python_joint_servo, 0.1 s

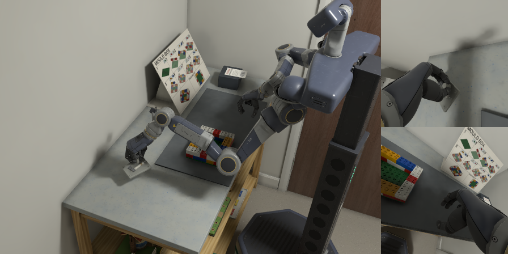R joints 26 67 -104 128 26 -100 99, 350 -44 111, 0 1 -100, 100 0 0, 40, tips 15 20 124, 24 75 126, 6 74 125, -10 40 66, -21 39 60. L joints 45 45 -34 71 3 -79 36, 580 479 88, 0 0 -100, -67 -74 0, 6, tips 15 -36 124, 24 -56 125, 6 -59 125, -9 -41 57, -21 -41 51. Torso joints 604. Base. Camera -300 1441 1269, 43 -66 -62, -83 -56 3
right.servo_j([0.454, 1.166, -1.816, 2.226, 0.462, -1.754, 1.728])
right.gripper.move(0.040)
right.move_thumb(0.015, 0.020, 0.124)
right.move_index(0.024, 0.075, 0.126)
right.move_middle(0.006, 0.074, 0.125)
right.move_ring(-0.010, 0.040, 0.066)
right.move_little(-0.021, 0.039, 0.060)
left.servo_j([0.782, 0.793, -0.594, 1.235, 0.054, -1.375, 0.621])
left.gripper.move(0.006)
left.move_thumb(0.015, -0.036, 0.124)
left.move_index(0.024, -0.056, 0.125)
left.move_middle(0.006, -0.059, 0.125)
left.move_ring(-0.009, -0.041, 0.057)
left.move_little(-0.021, -0.041, 0.051)
torso.move(0.604)
base.move(0.000, 0.000, 0.000)

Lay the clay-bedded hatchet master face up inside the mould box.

right.move_thumb(0.015, 0.019, 0.124)
right.move_middle(0.007, 0.074, 0.125)
right.move_little(-0.021, 0.040, 0.059)
left.servo_j([0.829, 0.786, -0.594, 1.325, 0.161, -1.395, 0.439])
left.gripper.move(0.000)
left.move_thumb(0.017, -0.052, 0.118)
left.move_index(0.022, -0.049, 0.122)
left.move_middle(0.005, -0.050, 0.121)
left.move_ring(-0.010, -0.043, 0.056)
